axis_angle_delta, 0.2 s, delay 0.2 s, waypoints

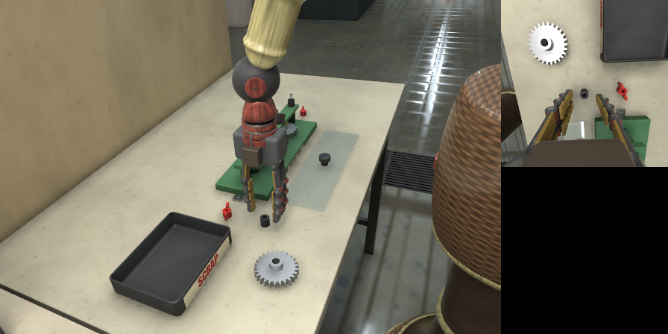R 466 293 49, 0 0 -100, 98 18 0, 50. Base. Camera 83 808 571, 52 -65 -55, -81 -58 -8

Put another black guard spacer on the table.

position: 1.9 -4.5 8.0; rotation: -0.67 -0.02 0.75 0.5
base: 0.0 0.0 0.0
